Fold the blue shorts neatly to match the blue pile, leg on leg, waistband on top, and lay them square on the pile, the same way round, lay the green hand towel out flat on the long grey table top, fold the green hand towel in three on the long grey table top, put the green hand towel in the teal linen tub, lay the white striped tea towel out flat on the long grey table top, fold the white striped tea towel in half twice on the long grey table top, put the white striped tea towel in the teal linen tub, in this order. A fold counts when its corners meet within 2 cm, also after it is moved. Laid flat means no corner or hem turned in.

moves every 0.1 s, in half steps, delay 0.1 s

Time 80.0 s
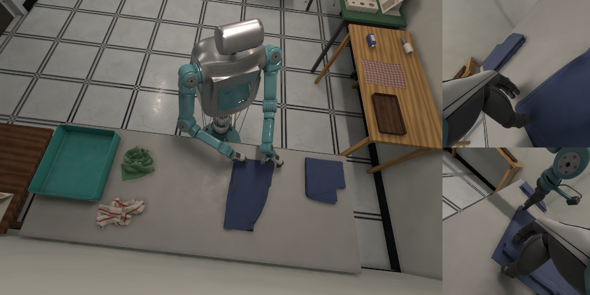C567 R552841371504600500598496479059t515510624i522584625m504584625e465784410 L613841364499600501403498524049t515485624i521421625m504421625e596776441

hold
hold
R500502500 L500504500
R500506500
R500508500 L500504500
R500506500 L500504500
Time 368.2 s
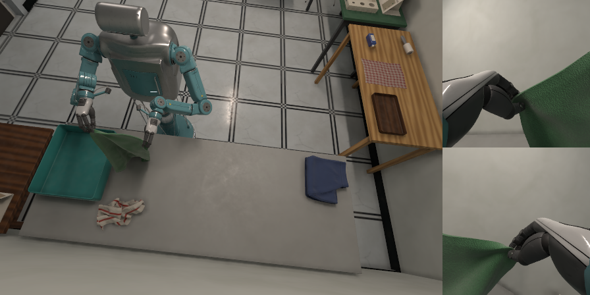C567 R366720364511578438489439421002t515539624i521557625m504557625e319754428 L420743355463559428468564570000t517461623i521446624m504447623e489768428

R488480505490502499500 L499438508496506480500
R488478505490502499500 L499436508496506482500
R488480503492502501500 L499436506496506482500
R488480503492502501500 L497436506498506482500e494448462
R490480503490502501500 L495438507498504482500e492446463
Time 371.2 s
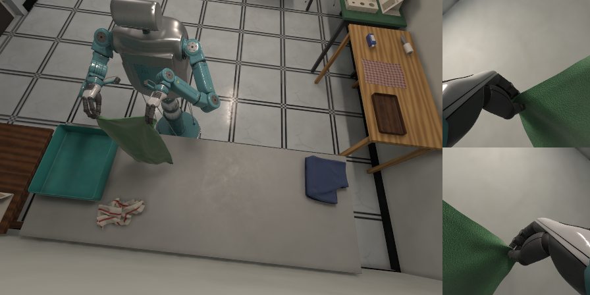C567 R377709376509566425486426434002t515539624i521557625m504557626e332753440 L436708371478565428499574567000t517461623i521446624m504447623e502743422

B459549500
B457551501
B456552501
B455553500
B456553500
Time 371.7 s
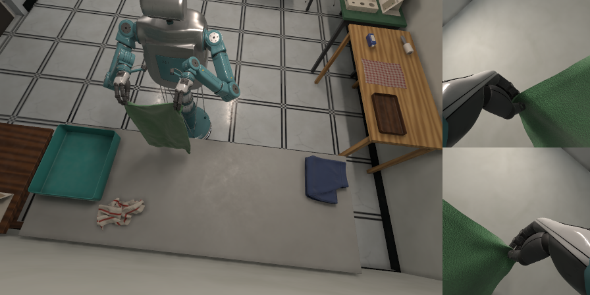C567 R406708396509566425487426434002t515539624i521557625m504557626e361753459 L465708390478565428499574567000t517461623i521446624m504447623e531743442

B457551501
B459549501
B462546500
B465541500
B469536500
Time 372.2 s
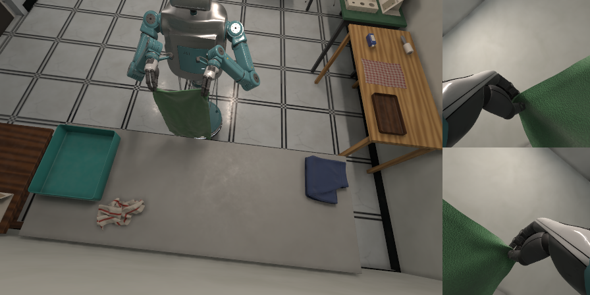C567 R434708414509566425487426434002t515539624i521557625m504557626e391753479 L493708409478565428499574567000t517461623i521446624m504447623e561743462

B474531500
B479526500
B484519501
B490512501
hold
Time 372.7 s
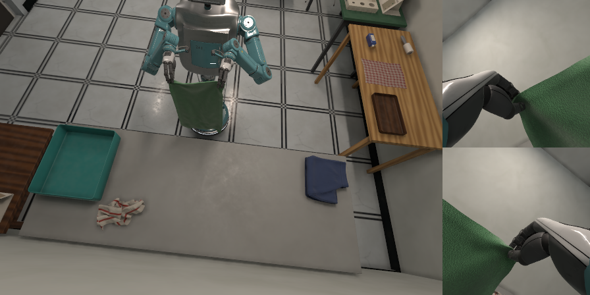C567 R454708428509566425487426434002t515539624i521557625m504557626e408753491 L513708423478565428499574567000t517461623i521446624m504447623e579743474

hold
hold
hold
hold
hold
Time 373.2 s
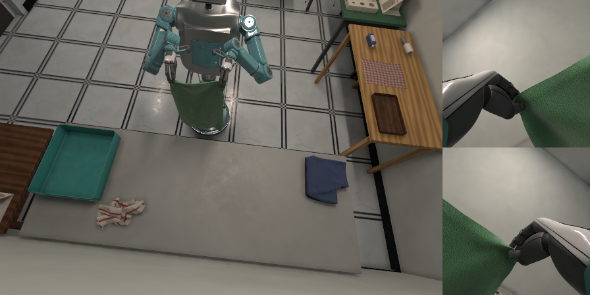C567 R454709428509566425487426434002t515539624i521557625m504557626e410753492 L513709423478565428499574567000t517461623i521446624m504447623e580743475

hold
hold
hold
hold
hold
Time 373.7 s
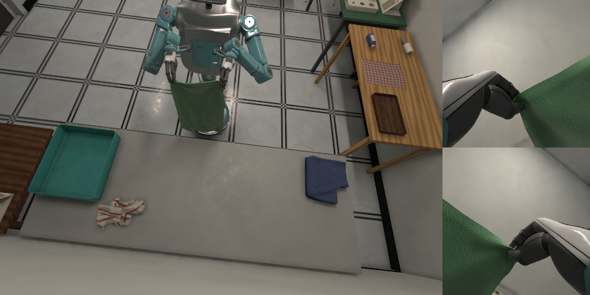C567 R455708429509566425487426434002t515539624i521557625m504557626e410753492 L514708423478565428499574567000t517461623i521446624m504447623e580743475

hold
hold
hold
hold
hold
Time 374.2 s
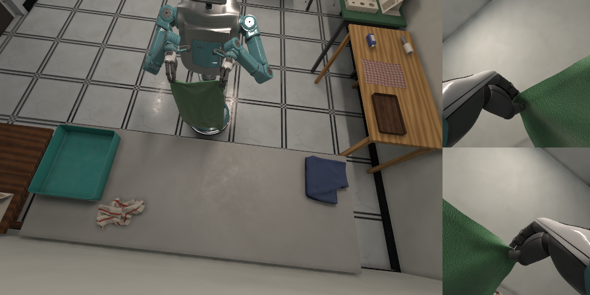C567 R455708429509566425487426434002t515539624i521557625m504557626e410753492 L514708423478565428499574567000t517461623i521446624m504447623e580743475

hold
hold
hold
hold
hold
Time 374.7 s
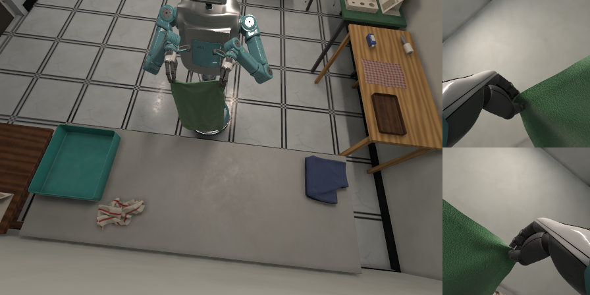C567 R455708429509566425487426434002t515539624i521557625m504557626e410753492 L514708423478565428499574567000t517461623i521446624m504447623e580743475

hold
hold
hold
hold
hold
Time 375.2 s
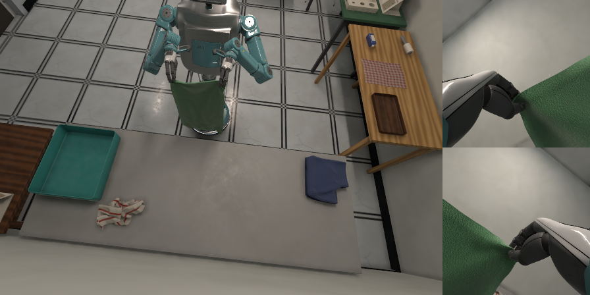C567 R455708429509566425487426434002t515539624i521557625m504557626e410753492 L514708423478565428499574567000t517461623i521446624m504447623e580743475

hold
hold
hold
hold
hold
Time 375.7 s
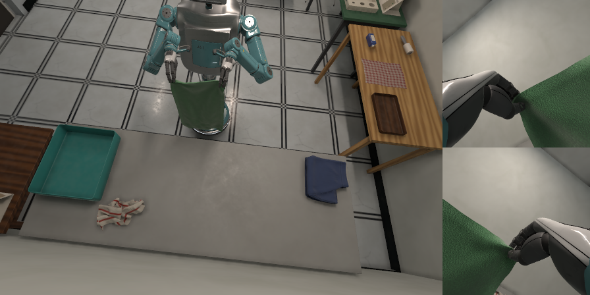C567 R455708429509566425487426434002t515539624i521557625m504557626e410753492 L514708423478565428499574567000t517461623i521446624m504447623e580743475

hold
hold
hold
hold
hold
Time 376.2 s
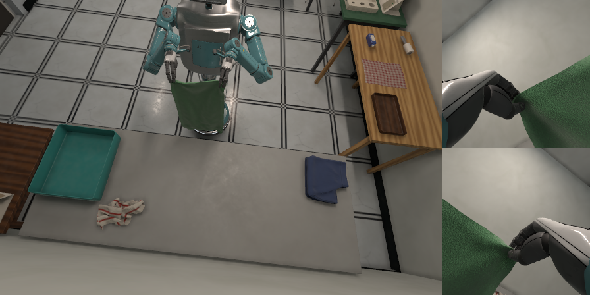C567 R455708429509566425487426434002t515539624i521557625m504557626e410753492 L514708423478565428499574567000t517461623i521446624m504447623e580743475

hold
hold
hold
hold
hold
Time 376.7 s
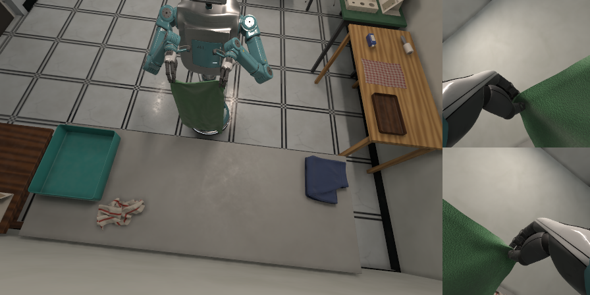C567 R455708429509566425487426434002t515539624i521557625m504557626e410753492 L514708423478565428499574567000t517461623i521446624m504447623e580743475

hold
hold
hold
hold
hold
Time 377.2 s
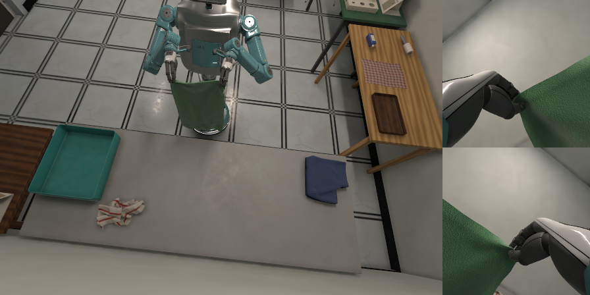C567 R455708429509566425487426434002t515539624i521557625m504557626e410753492 L514708423478565428499574567000t517461623i521446624m504447623e580743475

hold
hold
hold
hold
hold
